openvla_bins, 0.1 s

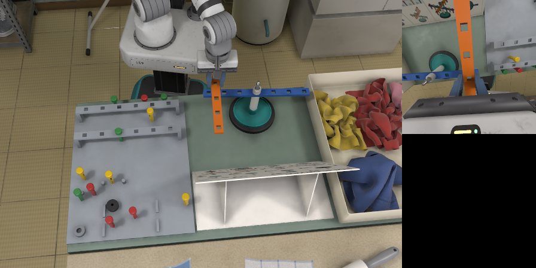R 43 -155 1225, -1 50 86, -100 3 -4, 26. Camera 1208, 1 -50 -87

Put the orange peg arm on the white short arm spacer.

147 125 131 128 129 129 2
